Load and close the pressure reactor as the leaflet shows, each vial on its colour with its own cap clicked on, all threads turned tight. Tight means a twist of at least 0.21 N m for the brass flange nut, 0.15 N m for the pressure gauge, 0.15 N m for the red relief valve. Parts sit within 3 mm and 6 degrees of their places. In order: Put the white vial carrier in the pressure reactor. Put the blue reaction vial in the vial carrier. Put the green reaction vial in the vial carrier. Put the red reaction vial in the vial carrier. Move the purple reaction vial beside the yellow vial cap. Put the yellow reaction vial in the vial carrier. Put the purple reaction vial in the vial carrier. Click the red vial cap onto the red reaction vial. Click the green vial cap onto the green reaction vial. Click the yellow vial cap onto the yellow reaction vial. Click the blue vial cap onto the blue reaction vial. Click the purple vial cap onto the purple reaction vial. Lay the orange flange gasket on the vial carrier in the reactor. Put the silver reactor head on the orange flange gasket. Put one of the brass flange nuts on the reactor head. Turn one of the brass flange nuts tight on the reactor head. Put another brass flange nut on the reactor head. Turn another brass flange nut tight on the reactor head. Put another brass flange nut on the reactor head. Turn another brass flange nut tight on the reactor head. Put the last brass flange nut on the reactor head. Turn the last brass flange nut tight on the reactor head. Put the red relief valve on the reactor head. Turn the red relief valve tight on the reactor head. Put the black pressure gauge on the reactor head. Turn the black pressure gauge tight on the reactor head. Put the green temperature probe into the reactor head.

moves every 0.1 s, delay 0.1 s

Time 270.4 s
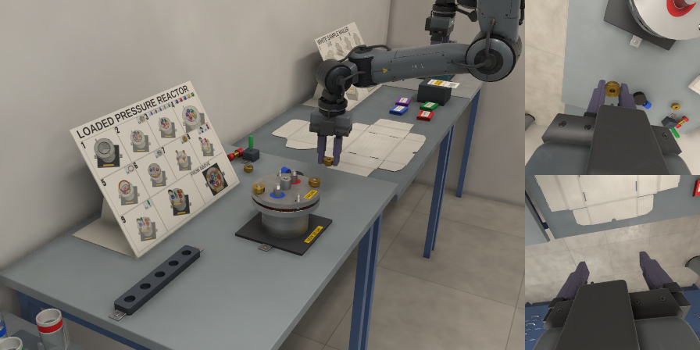C527 R630611664500600500546500589094e713560633 L542651568500600500403500523027e619575539

L484484467500447500500
L484485467499447500500e482503492
L484486466499447500500e483503480
L484489465500447500500e487503479
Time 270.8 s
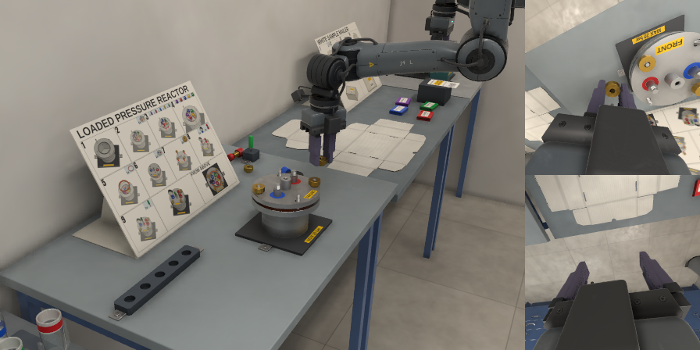C527 R630611664500600500546500589094e713560632 L535644553500600500417500443027e613575539

L484492465500447500500e490502485
L484494466500447500500e489501492
L485496466500447500500e487500497
L485497466499446500500e485501497
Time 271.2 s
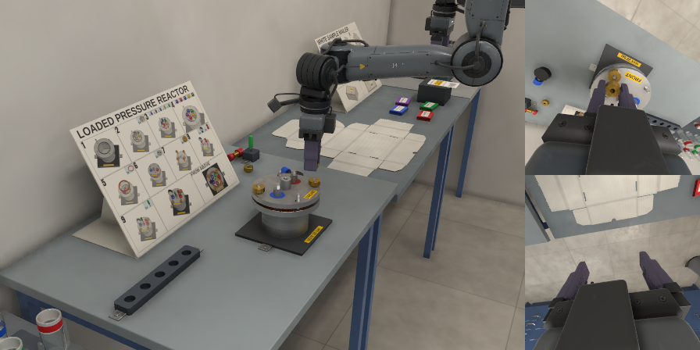C527 R630611664500600500546500589094e713560632 L529640540500600500475500403027e608576533

L485498467499448500500e483500498
L487499472500457501500e484500502
L491502479500467500500e485499506
L495506488499481500500e489498511
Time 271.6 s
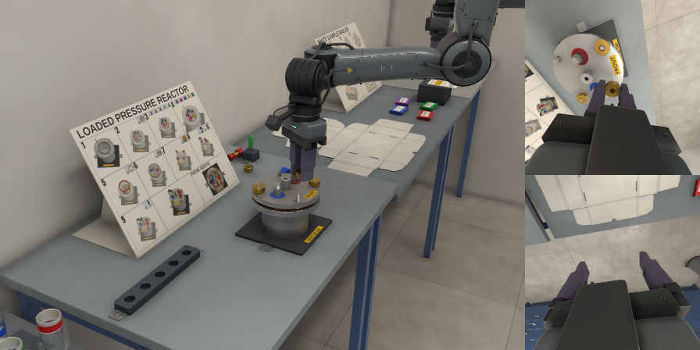C527 R630611664500600500547500589094e713560633 L523639525500600500552500414027e601576533

L498508495499493500500
L500507500500498500500
L500503500
L500501500
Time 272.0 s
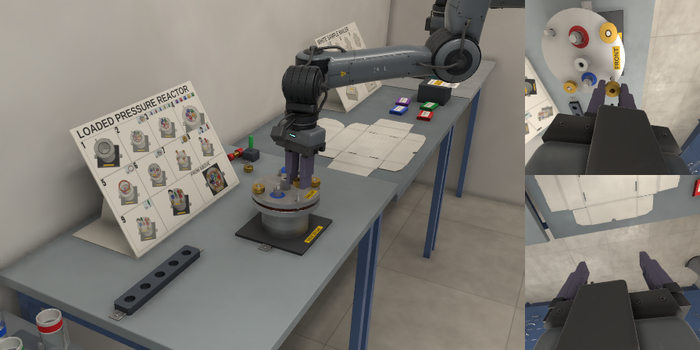C527 R630611664500600500547500589094e713560633 L521642520500600500572500430027e597575538

hold
L500500500
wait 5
L499505499
L498510499
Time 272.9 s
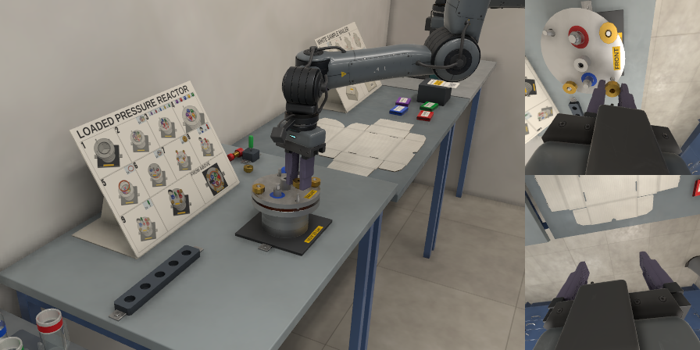C527 R630611664500600500546500589094e713560633 L521642520500600500572500430027e598575539

L499511500
L500511500
L500510500
L500508501
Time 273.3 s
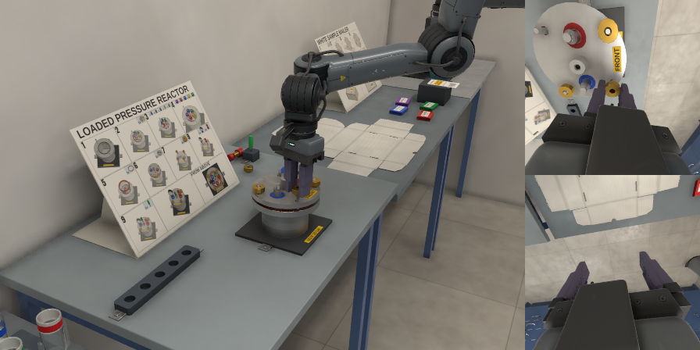C527 R630611664500600500546500589094e713560633 L520646520500600500572500430027e596574545

L500505501
L499502501
Le496499504
hold
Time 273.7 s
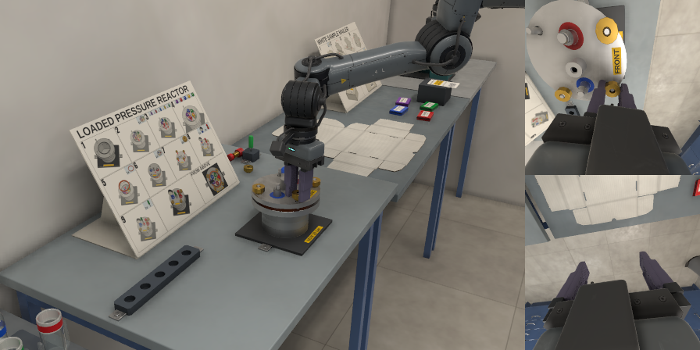C527 R630611664500600500546500589094e713560633 L521649520500600500572500430026e595574547

hold
hold
L499502501500515500500
L499502501500531500500
